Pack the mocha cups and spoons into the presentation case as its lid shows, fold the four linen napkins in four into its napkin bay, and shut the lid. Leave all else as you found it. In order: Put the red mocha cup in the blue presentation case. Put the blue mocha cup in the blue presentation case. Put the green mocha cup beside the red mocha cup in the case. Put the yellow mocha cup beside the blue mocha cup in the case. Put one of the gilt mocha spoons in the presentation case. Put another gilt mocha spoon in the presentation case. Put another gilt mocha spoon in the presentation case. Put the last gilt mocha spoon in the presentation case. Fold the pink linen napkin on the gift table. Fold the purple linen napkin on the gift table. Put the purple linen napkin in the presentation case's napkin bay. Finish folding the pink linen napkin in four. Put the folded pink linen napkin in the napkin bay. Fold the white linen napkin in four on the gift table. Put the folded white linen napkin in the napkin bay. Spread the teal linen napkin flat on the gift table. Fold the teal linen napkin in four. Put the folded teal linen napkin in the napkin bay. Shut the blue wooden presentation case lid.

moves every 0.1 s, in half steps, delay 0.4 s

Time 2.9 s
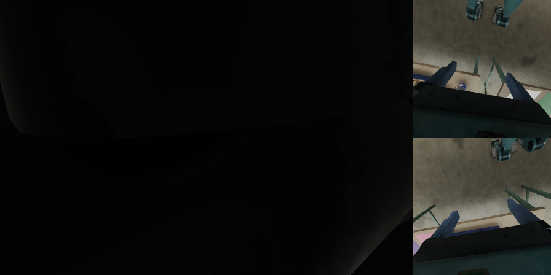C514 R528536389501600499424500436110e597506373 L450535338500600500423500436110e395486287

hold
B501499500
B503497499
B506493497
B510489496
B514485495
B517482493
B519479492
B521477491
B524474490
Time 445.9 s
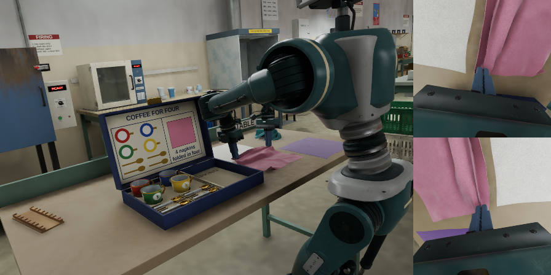C514 R567603604496599483436511576002e634518591 L525603569517599501564490424001e504532496

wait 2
R499500504502500501500 L499500502
R497502508 L496502505500500503500
R496504512503500502500 L494504511502500504500
R492508514505500504500 L489506514505500504500
R493510517506500505500 L489510514506500505500
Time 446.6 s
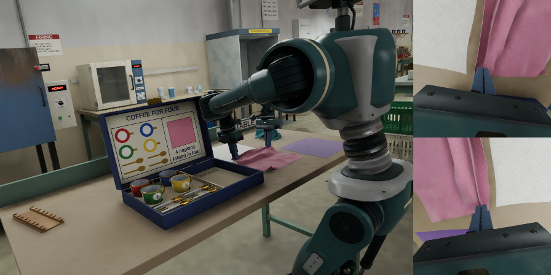C514 R567603604496599484436510576002e634518591 L525603569517599501564490424001e504533496

R492512514506500505500 L490514513505500506500
R493514512506502505500 L492516511505500506500
R494516511506502505500 L493516510506500505500
R497514508506500502500 L495512506505500504500
R498508506 L495508504
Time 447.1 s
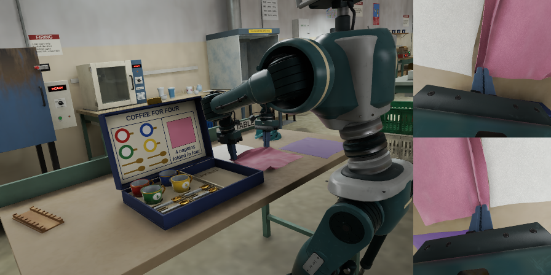C514 R565605607493599487436505577002e633519591 L524605573513599505564495423001e506533497

R500504503502500501500
Re499496502
R502500501
hold
hold
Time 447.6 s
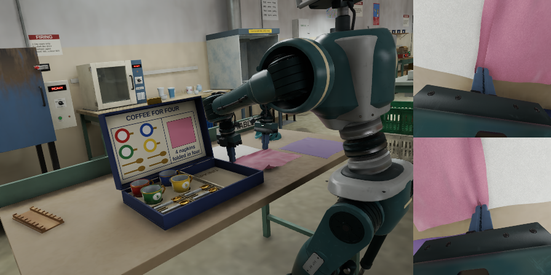C514 R564608609490599491436500577002e633521590 L522608575511599508564499423001e507534498

R502502501 L500502500
L498504499
R500506500 L498506499
R500508500 L498508499
R502508501 L500510500
hold
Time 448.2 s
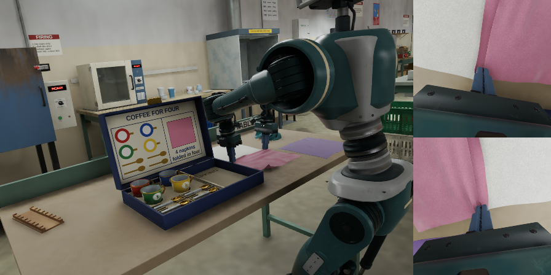C514 R564608609490599491436500577002e633520590 L522608575511599508564499423001e507534498

hold
hold
hold
R500502500501500498536 L500506497500500500536
hold
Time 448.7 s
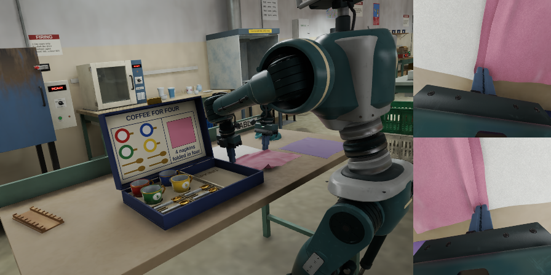C514 R564610609490599491436500577002e632521590 L522609575510599508564500423001e508535498

R498500499500500500500
L502500501
hold
hold
hold
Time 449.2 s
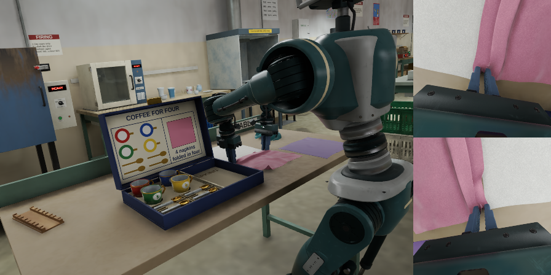C514 R564610609490599492436500577016e632521590 L522610574510599508564500423015e507535498

hold
R500494500 L500494500499500502500
R500486500501500498500 L500486500
R503474500502500497500 L503474500499500502500
R506468495502500497512 L505466494498500503512
R511468488 L511466486
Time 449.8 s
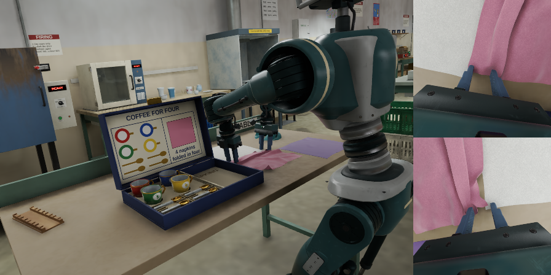C514 R564610609490599492436500577038e632521590 L522610575510599508564500423037e507535498

R518474479501500498500 L517474480499500502500
R525480473 L523482472
R528486469 L527486467
R532488467 L529488464
R532488467 L529488464
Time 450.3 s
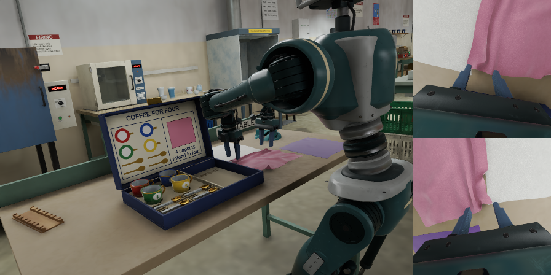C514 R566603608492599493436500577050e635517591 L524603573508599507564500423049e505531497

R531490468 L528490466
R528490469 L527490467
R522492477e522490497 L521492475
R513496485e511490498 L513496485
R506500495 L505500494
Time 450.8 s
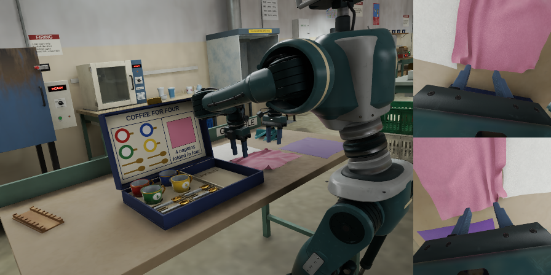C514 R574599599492599494436500577050e645513591 L531599564508599507564500423049e498529492

R502500497
hold
L500498500
R499500502500500500494 L500500500500500500494
R498506503 L500504503
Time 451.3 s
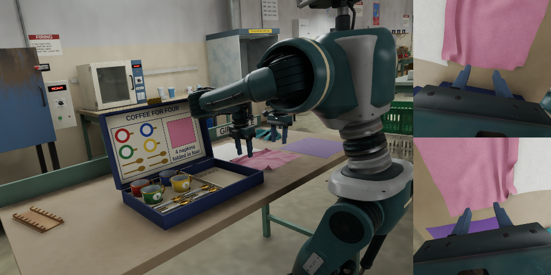C514 R578597595492599494436500577050e650511590 L535597559508599507564500423049e495529490

R496512505500498500500 L499512504499500502500
R496522509501498498500 L500522507499498502500
R495530514501498498500 L498532509
R494536515501496498500 L499536512499496502500
R492536514 L498534513
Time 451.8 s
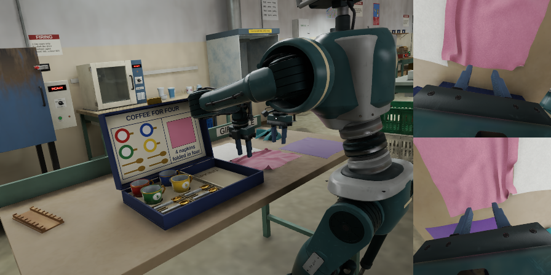C514 R578598595492599494436500577044e650512590 L535598559508599507564500423043e496529490

R494530511 L498528509
R496522505 L498524503
R499518502 L499518502
R500516500 L500516500
R500512500 L500512500
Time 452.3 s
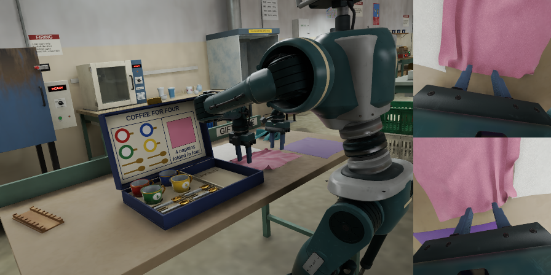C514 R576606599493600494434500575044e645515590 L534606562506600505566500425043e499532492

R500506500 L500508500
R500504500
hold
hold
R500504500500498500490 L500506500500500500490
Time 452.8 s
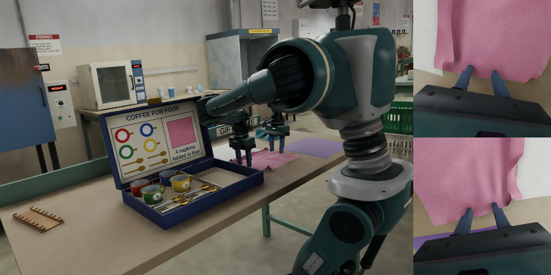C514 R576610599493600494434500576044e643518590 L534610562506600506566500425044e501535493

R500504500500498500490 L500506500500500500490
R500504500500500500490 L500506500500500500490
R500504500500500500494
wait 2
R500504500500500500490 L500506500500500500490
R500504500500500500490 L500506500500500500490
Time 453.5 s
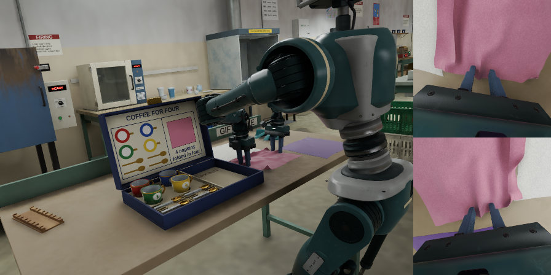C514 R576610599494600494434500575031e643518590 L534610562507600505566500425029e501535493

R500504500500500500495 L500506500500500500492
hold
L500506500500500500503
hold
R502504501500500500493 L500506500500500500492
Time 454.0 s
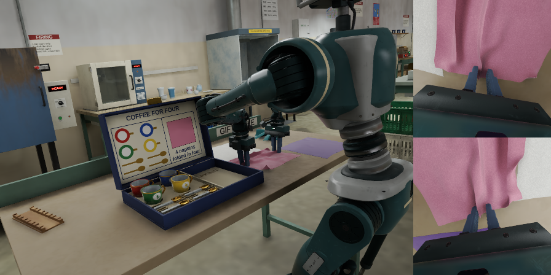C514 R576610599494600494434500575018e643518590 L534610562507600505566500425020e501535493

R502504501500500500493 L501506498500500500492
R500504500500500500495 L500506497500500500494
R500504500
L500506500
hold
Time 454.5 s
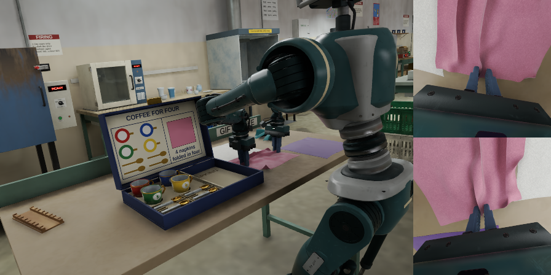C514 R576610599494600494434500575006e643518590 L534610563507600506566500425013e501535493

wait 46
R500498500 L500500500
R500490500499500502500 L500492500
R500478500 L500478500501500498495
R500466500499500502500 L500466500502500497500
R499460502499500502500 L497460500
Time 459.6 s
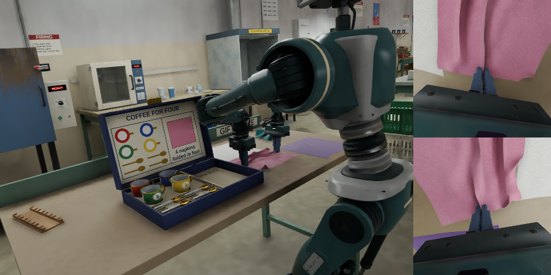C514 R576610599494600494434500575002e643518590 L534610562506600506566500425004e501535493

R496458505499500502500 L498458503501500498500
R495460506499500502500 L495460506
R494460508 L494460508
R491460508 L491460508
R490460510e496480502 L492460511
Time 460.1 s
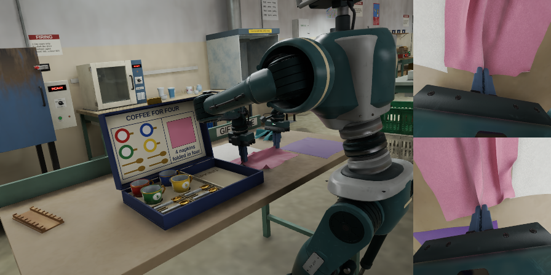C514 R576604599492599494434500575002e646515590 L534604562508599507566500425002e499532492

R490462510e493480500 L490462510
R489462512 L489462512
R488464513 L488462513
R484464515 L487464515
R483466517 L484466515
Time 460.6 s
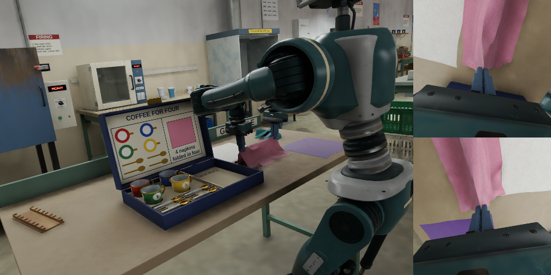C514 R574593601492599493434500575002e647511590 L532593565508599507566500425002e497526493

R483468517 L483468517
R483468517 L481470519
R483470517 L483470517
R486478512 L488478513
R491488508 L494486508
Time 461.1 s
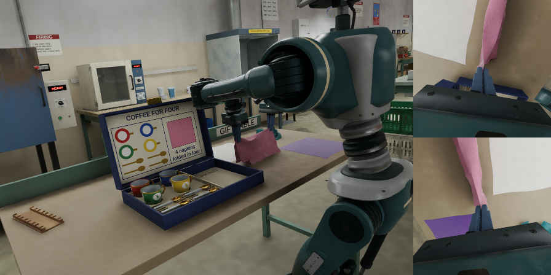C514 R570583605492599493434500575002e644507591 L528583568508599507566500424002e498521494

R496494505 L496494505
hold
L498500499
hold
hold
